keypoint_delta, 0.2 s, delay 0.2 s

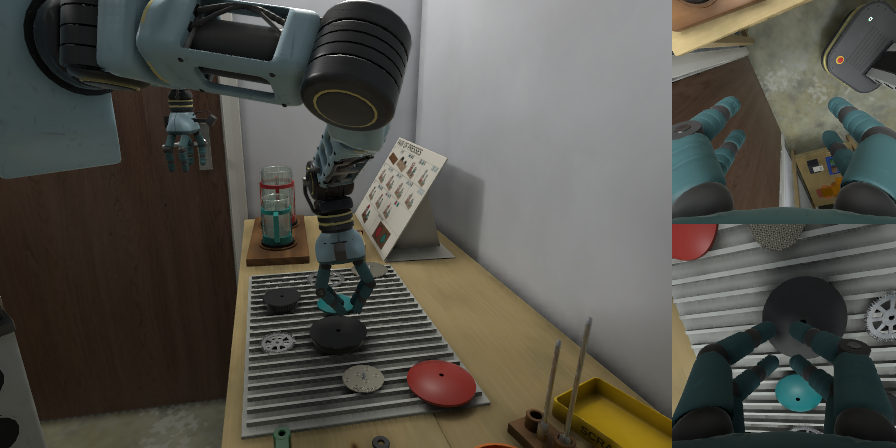R 17 366 658, 13 98 -14, -99 12 -5, 11, tips 19 -15 130, 19 12 129, -19 13 129, -19 -13 129. L -396 201 1124, 0 100 0, -17 0 -99, 80, tips 19 48 131, 19 -48 131, -19 -48 131, -19 48 131. Base. Camera 1201, 0 32 95, 100 1 0

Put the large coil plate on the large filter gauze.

R468502629530488480523488451t500498501i500505502m500504502r500496502 L499500500500500496501500505t500500500i500500500m500500500r500500500 B500500500
